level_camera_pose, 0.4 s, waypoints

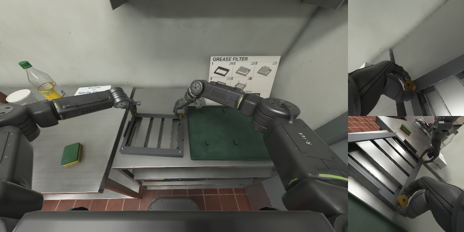R 43 518 438, 11 99 -1, -99 11 5, 24, tips 13 21 105, 20 58 106, 6 57 106, -9 34 56, -18 33 50. L -237 518 454, 2 99 -10, 15 -10 -98, 24, tips 12 -20 105, 20 -56 105, 6 -57 105, -8 -34 56, -18 -33 50. Base. Head 0 50. Camera 574, 0 77 63, 100 0 0
R511630359511599499401511505024t500500500i500500500m500500500r500500500l500500500 L441630363502599490515490402024t500500500i500500500m500500500r500500500l500500500 B500500500 E500500

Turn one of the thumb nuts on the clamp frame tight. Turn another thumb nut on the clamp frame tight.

R511630359511599502403511480007t501511497i499492498m499493497r500500498l500500499 L441630364504599490539490408005t502483495i499508499m499505498r500500497l501500498
